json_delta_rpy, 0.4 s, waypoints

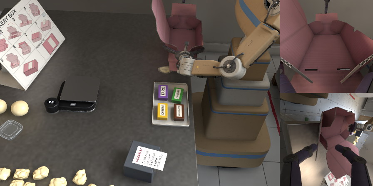R 355 -287 134, 12 74 -66, -12 67 73, 42, tips 0 -30 146, 0 29 147. L 366 27 34, -1 -97 -22, -100 1 0, 126, tips 0 102 126, 0 -102 128. Base. Camera 539 1418 1114, 3 -69 -72, -100 -5 2

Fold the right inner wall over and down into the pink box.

{"right": {"position": {"x": -1.0, "y": -26.0, "z": -76.4}, "rotation": {"roll": 11.3, "pitch": -0.8, "yaw": 1.7}, "thumb": {"thumb_x": 0.0, "thumb_y": 0.2, "thumb_z": 0.1}, "index": {"index_x": 0.0, "index_y": 0.1, "index_z": -0.1}}, "left": {"position": {"x": -0.4, "y": 0.6, "z": 0.1}, "rotation": {"roll": -0.1, "pitch": 0.0, "yaw": 0.0}, "thumb": {"thumb_x": 0.0, "thumb_y": -0.6, "thumb_z": 0.7}, "index": {"index_x": 0.0, "index_y": 0.5, "index_z": 0.3}}, "base": {"forward": -0.1, "left": -0.2, "turn_left": 0.0}}
